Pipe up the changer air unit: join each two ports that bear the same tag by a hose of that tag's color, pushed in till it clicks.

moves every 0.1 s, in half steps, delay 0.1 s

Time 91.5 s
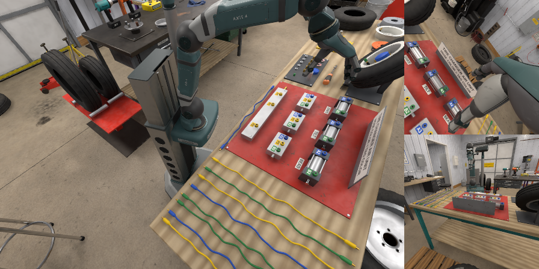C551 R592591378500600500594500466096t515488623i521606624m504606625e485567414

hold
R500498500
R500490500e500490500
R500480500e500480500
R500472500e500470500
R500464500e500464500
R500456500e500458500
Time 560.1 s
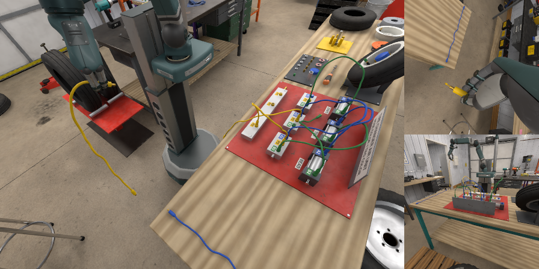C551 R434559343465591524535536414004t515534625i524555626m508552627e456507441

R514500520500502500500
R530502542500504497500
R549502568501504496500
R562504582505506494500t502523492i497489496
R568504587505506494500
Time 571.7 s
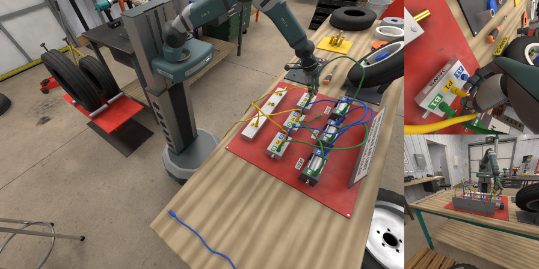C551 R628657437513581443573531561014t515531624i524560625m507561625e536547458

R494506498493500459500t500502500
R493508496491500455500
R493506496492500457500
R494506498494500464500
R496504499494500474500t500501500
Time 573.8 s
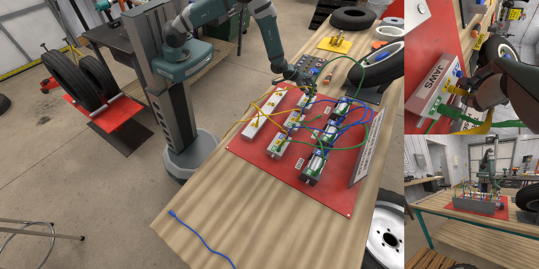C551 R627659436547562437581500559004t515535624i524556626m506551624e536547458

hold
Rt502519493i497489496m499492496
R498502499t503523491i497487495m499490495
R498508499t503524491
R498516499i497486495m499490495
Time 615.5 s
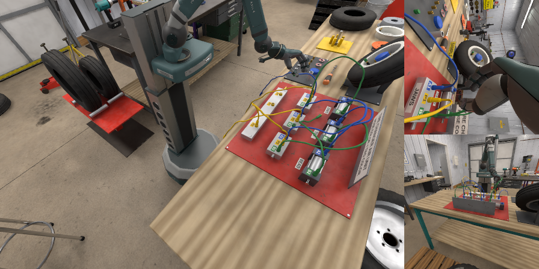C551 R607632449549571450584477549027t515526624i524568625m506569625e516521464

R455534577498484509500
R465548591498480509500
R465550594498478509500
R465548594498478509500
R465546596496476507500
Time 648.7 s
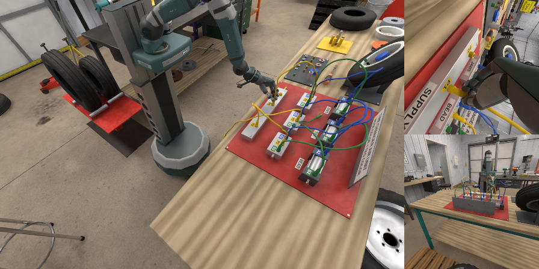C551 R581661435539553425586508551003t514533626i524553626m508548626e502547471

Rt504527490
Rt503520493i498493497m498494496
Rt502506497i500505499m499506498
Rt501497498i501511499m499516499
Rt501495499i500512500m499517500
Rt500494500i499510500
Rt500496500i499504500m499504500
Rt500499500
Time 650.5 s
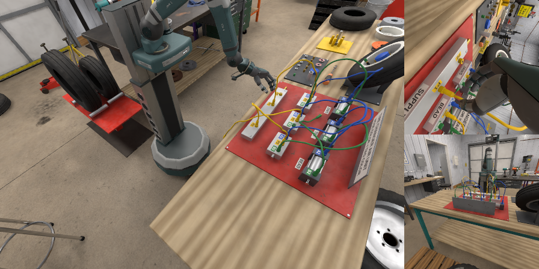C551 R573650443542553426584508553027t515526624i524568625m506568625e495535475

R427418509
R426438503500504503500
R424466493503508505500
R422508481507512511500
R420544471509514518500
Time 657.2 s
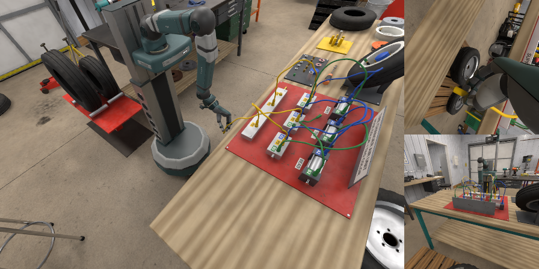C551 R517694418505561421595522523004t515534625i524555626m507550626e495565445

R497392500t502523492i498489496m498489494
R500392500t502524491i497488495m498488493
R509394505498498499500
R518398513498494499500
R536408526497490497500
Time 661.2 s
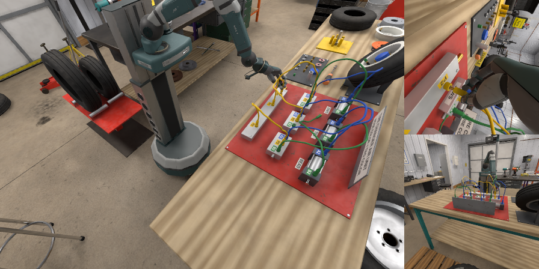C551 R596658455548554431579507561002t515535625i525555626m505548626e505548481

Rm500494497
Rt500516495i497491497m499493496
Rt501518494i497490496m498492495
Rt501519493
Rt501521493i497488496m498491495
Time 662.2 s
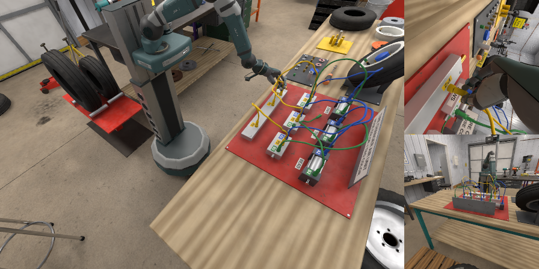C551 R596660455549554431579507561000t514535625i525555626m503545624e506550480

R500532500t503520493i497489495m502493496
R498534499t504523491i497488495m500492495
R494536500t504527490i497488495m499492495
R494536500t505530488i497487495m498492495
Rt506532487i497486494m500491495
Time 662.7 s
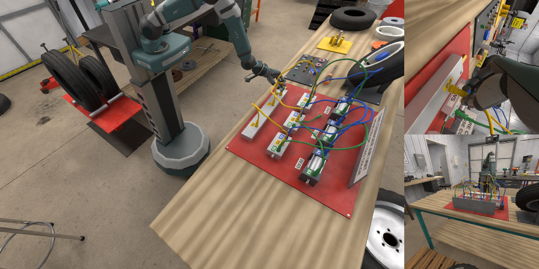C551 R596661455550552431579506561000t512533625i524553625m505543623e507552480

hold
Rm499491495
R494532500i495487495
R494520500t506530488i495488495m499493496
R494506500
R496500499t505528489m499493496
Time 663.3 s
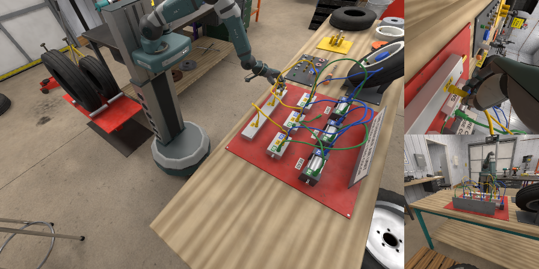C551 R596661455550553431579506561000t512534625i523553626m506543623e507552480

R496496499t505527490i498487495
Rm498493496
R497496500
hold
hold
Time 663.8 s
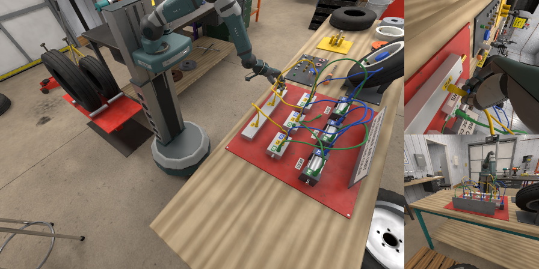C551 R596660455548554431579507561000t514534625i525554626m507545624e506550480

hold
Rt503526490i496488495
Rt503518494i497493497m499498498
Rt502505498i499503499m500510500
Rt501495499i501510499m499518500
Rt500493499i500510499m499520501
R497500503500500500500t500492500i499509500m499516501
Rt500496500i499504500m500506501
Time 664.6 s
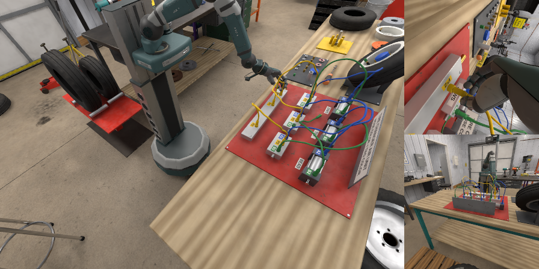C551 R596660455549554431579507561018t515530624i525564625m506563625e506550481

Rt500499500i499500500
Rt500501500i500499500m500498500
hold
R499498502t500498500i500502500m500502500
R492492509
R483482520500498500500
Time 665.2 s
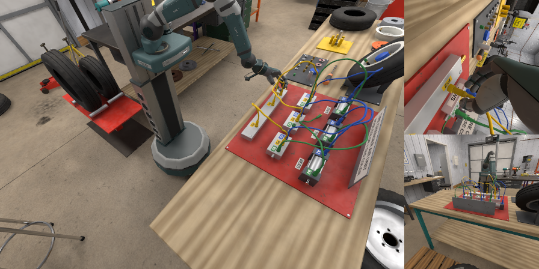C551 R596660455549554431579507561024t515527624i524566625m506567625e506550481

R470470529500496500500
R453462534500496500500
R436452529
R421448519
R411448503498502496500
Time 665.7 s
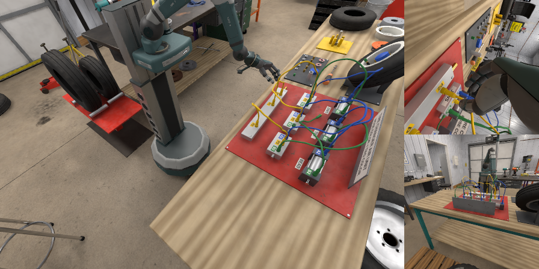C551 R584650463551554433577506564027t515526624i524568625m506568625e500539484

R407452489497504495500
R409462467497508492500
R411472450495512490500
R415482436492516488500
R422486431492518488500
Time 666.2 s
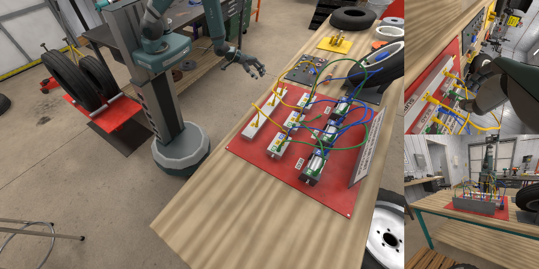C551 R560640457550549428581503558027t515526624i524568625m506568625e488526483

R429490432492518488500
R437490438492516488500
R449494452492512491500
R466496466494510495500
R483498480
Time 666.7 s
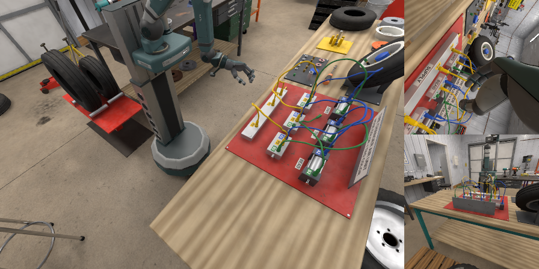C551 R544637442544539419588498547027t515526624i524568625m506568625e486526474

hold
hold
hold
R485496484502506501500
R467492464505512504500
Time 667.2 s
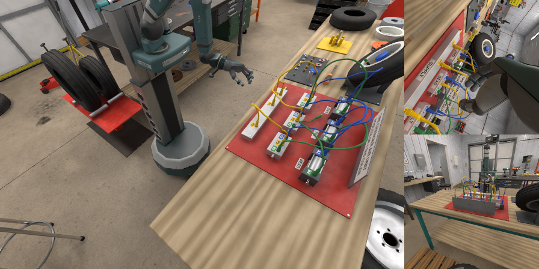C551 R543637440543538418589498545027t515526624i524568625m506568625e485526473

R450490447505516507500
R441488434506520508500
R433486427506524508500
R432486426506524508500
R431486423506526508500
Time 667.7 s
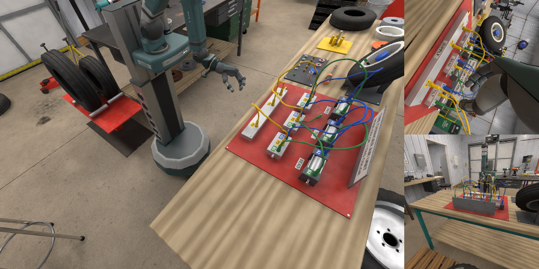C551 R528634425526545414596502529027t515526624i524568625m506568625e476520468

R431486423509526508500
R431486423509526508500
R430486425508526506500
R430486425508526506500
R431486423508526506500
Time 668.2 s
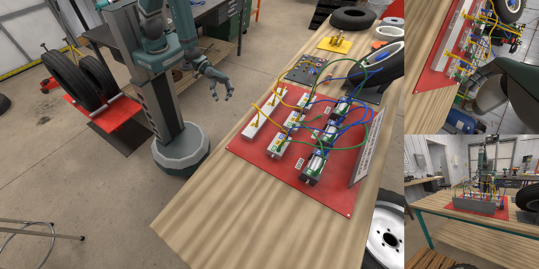C551 R510631406503552415600506507027t515526624i524568625m506568625e463514465

R431486423508526506500
R431486423509524505500
R435486429509522505500
R443488438509520505500
R457490452506516502500
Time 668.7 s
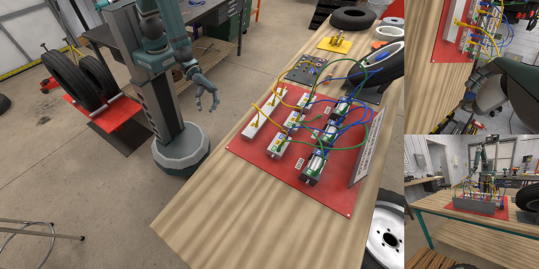C551 R492628387483558421598512487027t515526624i524568625m506568625e453512463

R469494466504510501500
R483498483502506501500
hold
hold
hold
R498500499 B500500498
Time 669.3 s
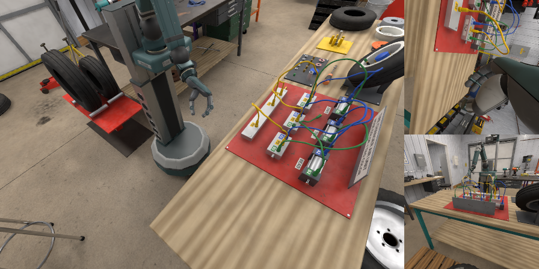C551 R487627381477560424597513481027t515526624i524568625m506568625e450511462

B500500492
R500500500 B500500482
B500500471
R498500499 B500500461
B500500453
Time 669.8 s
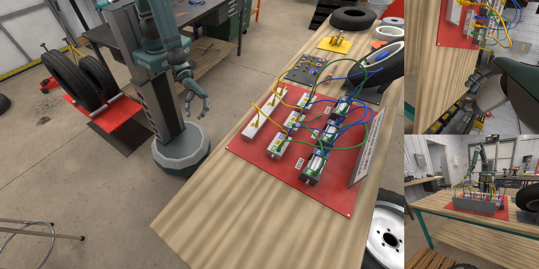C551 R481627378473560425596513476027t515526624i524568625m506568625e448511461

B500500445
B500500438
B500500432
R498500499 B500500427
B500500422
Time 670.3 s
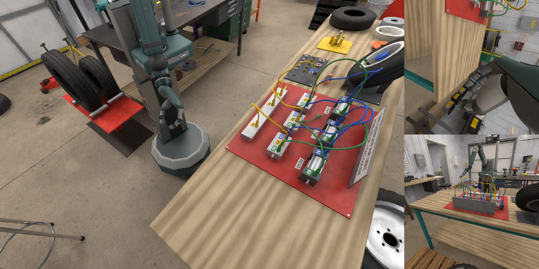C551 R453627368458560432589513457027t515526624i524568625m506568625e437511456

B500500419
B500500417
B500500416
B500500417
B500500419
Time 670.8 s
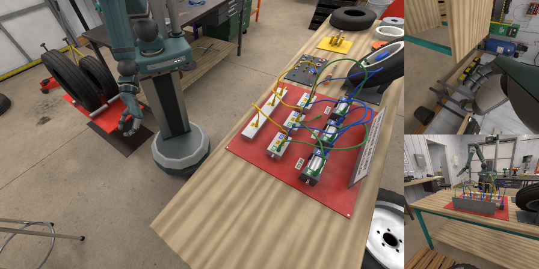C551 R411627364440560447573513432027t515526624i524568625m506568625e422511452

B500500421
B500500425
B500500431
B500500437
B500500445
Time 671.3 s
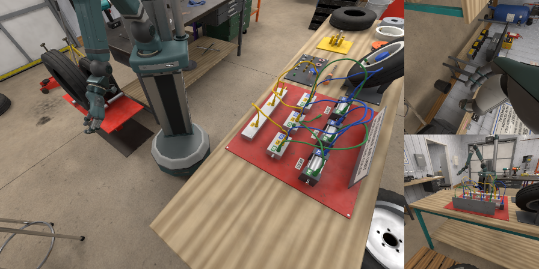C551 R371627372428560466551513415027t515526624i524568625m506568625e407511454

B500500453
R502500500 B500500461
B500500470
B500500479
B500500489
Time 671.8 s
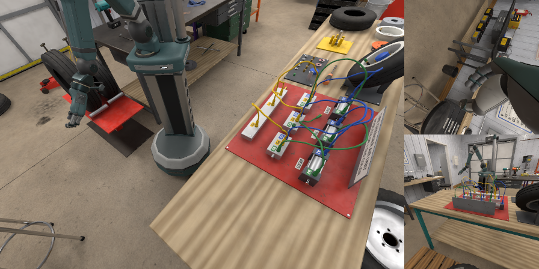C551 R350627382423560478536513408027t515526624i524568625m506568625e399511456

R502500499 B504500497
B513500501
B526500501
R499502496 B539500501
B549500501
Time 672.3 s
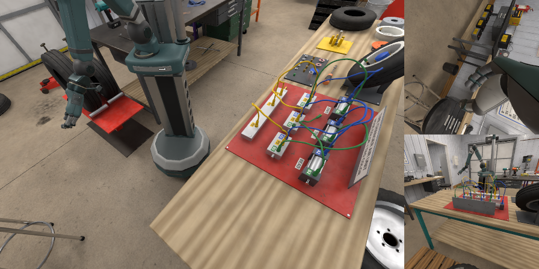C551 R348626378423560479535513407027t515526624i524568625m506568625e397511452

B557500501
B563500501
B566500500
B565500500
B561500500
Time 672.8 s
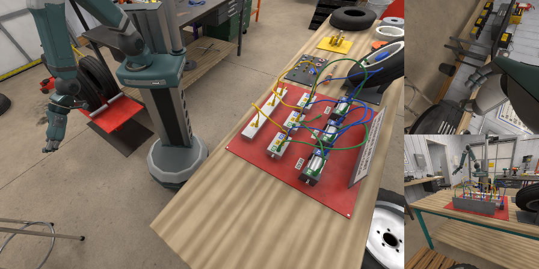C551 R344627348423560479535513407027t515526624i524568625m506568625e393511422

B555500501
B547500501
B536500500
B524500500
hold
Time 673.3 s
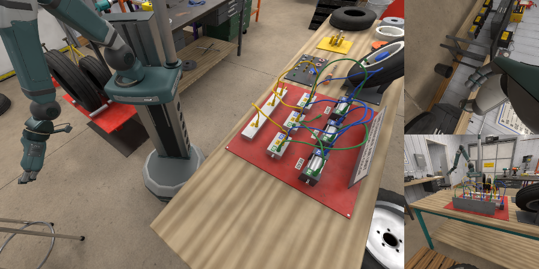C551 R340627320423560479535513407027t515526624i524568625m506568625e389511395

B502500504
B499500511
B500500521
B500500530
B500500539
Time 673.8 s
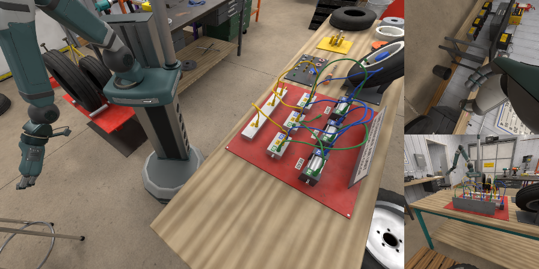C551 R343627316423560477538513408027t515526624i524568625m506568625e391511392

R502500499 B500500547
R502500500 B500500554
B500500560
B500500566
R502498500500500500500 B500500572
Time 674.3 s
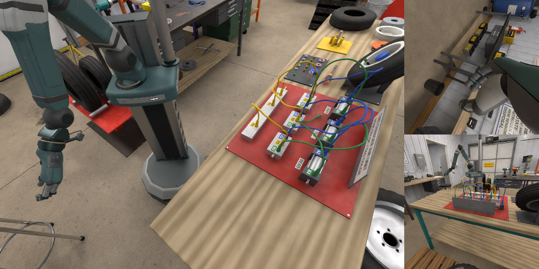C551 R367627306429560464553513416027t515526624i524568625m506568625e400511389

B500500577
B500500580
B500500582
B500500584
B500500585
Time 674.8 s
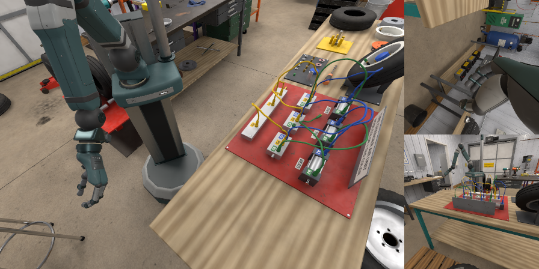C551 R406626299442560445575513435027t515526624i524568625m506568625e415511388

B500500584
B500500583
B500500580
B500500577
B500500572
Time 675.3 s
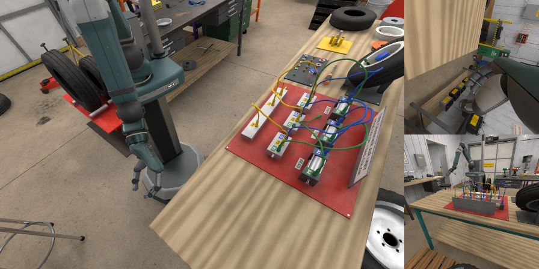C551 R449626305461560430591513460027t515526624i524568625m506568625e431511392

B500500568
B500500561
R500500500 B500500554
B500500546
B500500539
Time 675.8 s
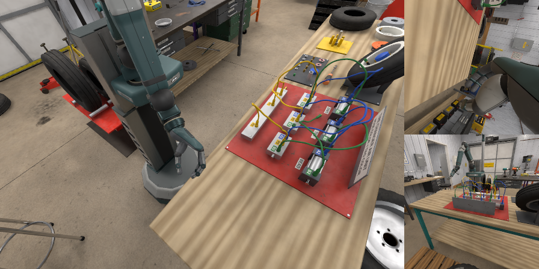C551 R481626318479560423598513483027t515526624i524568625m506568625e442511398

R499500499 B500500531
B500500522
B500500512
R499500499
hold
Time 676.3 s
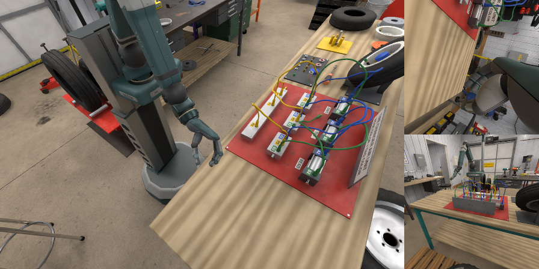C551 R493626326487560421599513493027t515526624i524568625m506568625e446511401

hold
hold
R523506495499496499500
R547514489497494497500
R574522481496490496500
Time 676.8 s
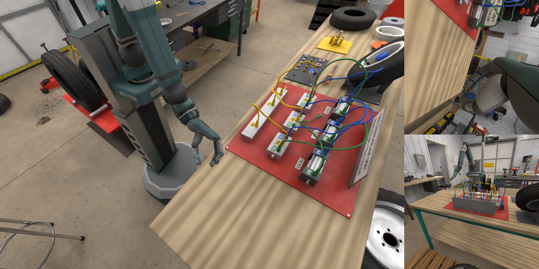C551 R494627325487560421599513494027t515526624i524568625m506568625e447512401

R592524479493488495500
R600526479493486493500
R604528480493488493500
R604528480493488493500
R604528480493488493500
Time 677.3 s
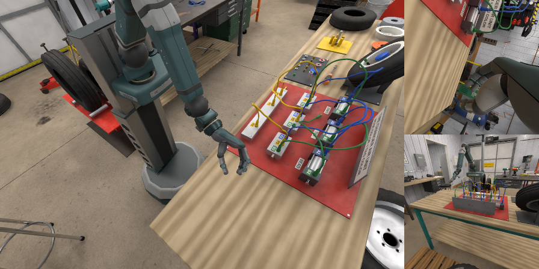C551 R517633319498556417600508503027t515526624i524568625m506568625e460522392

R606526482493490493500
R605526488496490493500
R603526497496488493500
R600526509496488496500
R593522518496488496500
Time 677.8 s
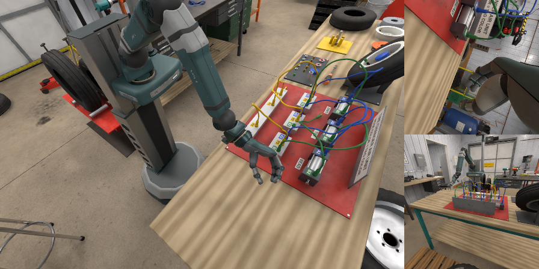C551 R544640315509552415599502512027t515526624i524568625m506568625e474536387

R587520526497488497500
R583518535499488499500
R579518542500488500500
R574516546501488499500
R570516547500488500500
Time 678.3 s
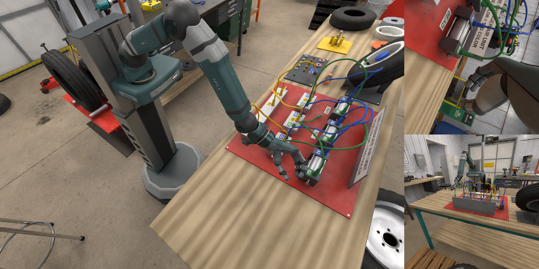C551 R567646321519551416597501523027t515526624i524568625m506568625e484547389

R558512542499490499500
R546508539499492499500
R541506539500492500500
R539504537500492500500
R535506536499492499500
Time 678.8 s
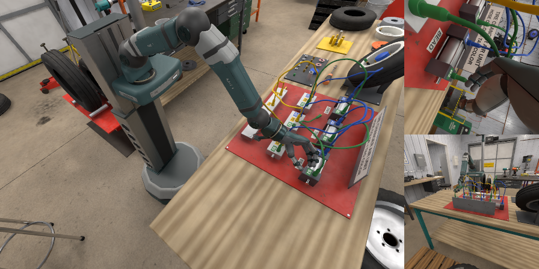C551 R581649331527550418595501532027t515526624i524568625m506568625e490553393

R531504531499494499500
R523502525501496499500
R516502518501498499500
R508502509500498500500
hold
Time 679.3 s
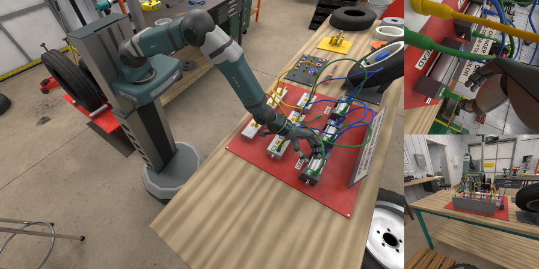C551 R589650339531550419593500536027t515526624i524568625m506568625e493555396

hold
hold
R502508493
R505516482500502500500
R510520472
R511520468500504500500i500501501
